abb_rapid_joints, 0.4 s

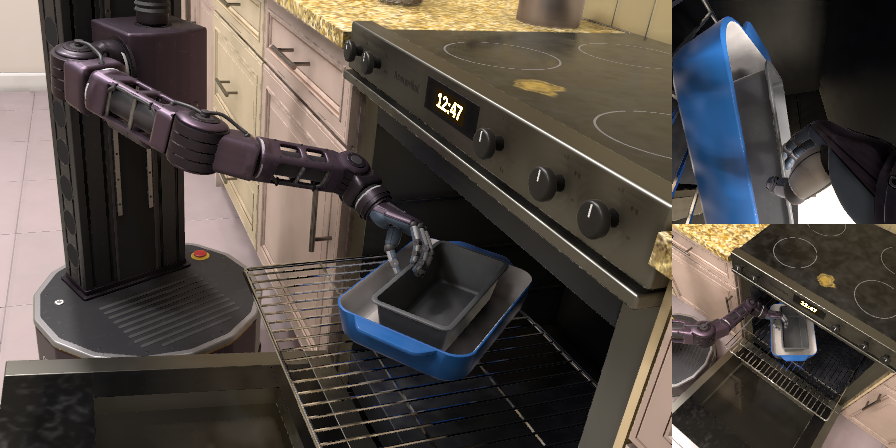R joints 83 -4 -102 63 -160 64 -129, 661 107 74, 54 -40 -74, 79 55 28, 20, tips 13 22 104, 17 56 105, 3 53 106, -10 54 103, -24 52 92. Torso joints 292. Camera 1269 -696 638, -63 64 -44, 68 73 8
MoveAbsJ [82.6,-4.2,-102.0,63.3,-160.0,64.2,-128.9], vmax, fine, tool0;
g_MoveTo 20.2;
Set_thumb [13.4,21.9,104.1];
Set_index [17.0,56.1,105.3];
Set_middle [3.1,53.3,105.5];
Set_ring [-10.2,53.5,103.4];
Set_little [-24.3,52.1,92.2];
Set_torso [292.3];

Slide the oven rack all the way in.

MoveAbsJ [89.4,13.2,-102.9,89.5,-156.8,65.9,-124.7], vmax, fine, tool0;
g_MoveTo 31.1;
Set_thumb [12.7,17.6,104.0];
Set_index [17.1,62.1,105.0];
Set_middle [3.8,61.2,105.5];
Set_ring [-10.2,61.9,102.4];
Set_little [-23.3,62.8,92.2];
